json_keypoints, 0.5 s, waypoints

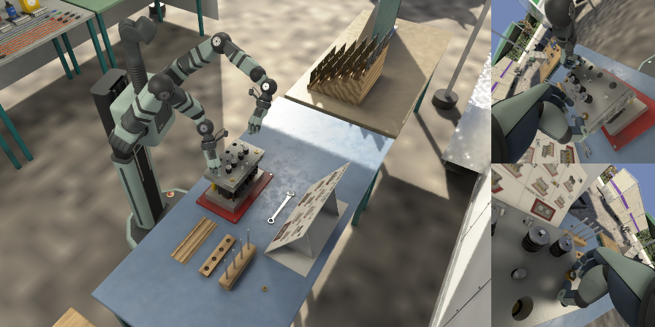R 418 -133 196, 0 0 -100, 57 -82 0, 14, tips 14 21 90, 14 59 92, 5 37 62, -8 33 55. L 521 70 282, 0 0 -100, 21 98 0, 15, tips 14 -20 91, 14 -58 91, 5 -37 63, -8 -34 55. Base. Camera 885 -1115 1428, -22 64 -74, 95 31 -1
{"right": {"points": [418.4, -133.2, 316.0, 408.5, -119.3, 196.0, 428.0, -147.7, 196.0], "thumb": [14.2, 20.5, 90.4], "index": [14.1, 58.5, 91.7], "middle": [5.2, 36.5, 62.4], "ring": [-7.9, 33.3, 54.9]}, "left": {"points": [521.1, 70.4, 401.6, 525.1, 87.1, 281.6, 517.8, 53.3, 281.7], "thumb": [14.1, -20.3, 90.7], "index": [14.1, -58.5, 91.5], "middle": [5.2, -36.5, 62.5], "ring": [-8.3, -34.0, 55.2]}, "base": [0.0, 0.0, 0.000]}

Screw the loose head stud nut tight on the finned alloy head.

{"right": {"points": [419.3, -134.7, 316.5, 406.6, -128.6, 196.5, 431.4, -139.6, 196.4], "thumb": [14.2, 25.5, 90.4], "index": [14.1, 53.5, 91.7], "middle": [5.2, 36.6, 61.9], "ring": [-8.0, 33.3, 55.0]}, "left": {"points": [521.9, 69.0, 401.2, 525.9, 85.6, 281.1, 518.7, 52.0, 281.2], "thumb": [13.6, -20.2, 89.9], "index": [14.1, -58.5, 92.1], "middle": [5.2, -36.6, 62.7], "ring": [-8.3, -34.0, 54.6]}, "base": [0.0, 0.1, 0.000]}
